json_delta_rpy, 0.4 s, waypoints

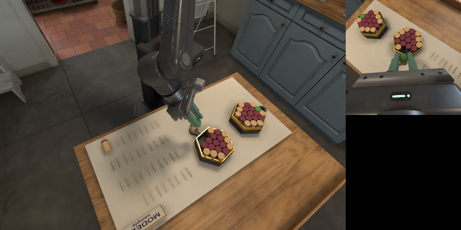R 445 -386 138, 57 23 -79, 38 -93 0, 22. Base. Camera 565 -695 632, -32 45 -83, 77 63 4

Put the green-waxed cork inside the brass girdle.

{"arm": {"position": {"x": 28.1, "y": 11.5, "z": -12.6}, "rotation": {"roll": 4.7, "pitch": -10.9, "yaw": -0.5}, "grip": 0.00}}
